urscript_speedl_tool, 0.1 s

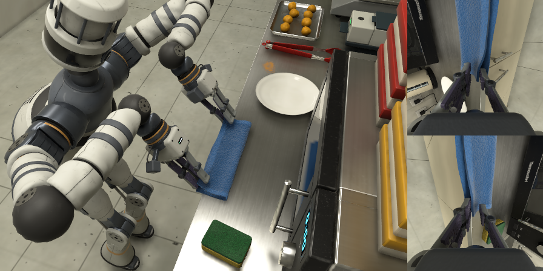R -13 674 464, 58 79 -20, 74 -62 -25, 18. L 62 676 676, 63 75 -21, -71 67 23, 18. Camera 711, 0 75 66, 100 0 0

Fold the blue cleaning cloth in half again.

speedl(in_tool([-0.006, -0.015, -0.012, 0.00, 0.00, 0.00]), a=5) # right
rq_move(217) # right
speedl(in_tool([0.006, 0.013, -0.010, 0.00, 0.00, 0.00]), a=5) # left
rq_move(217) # left
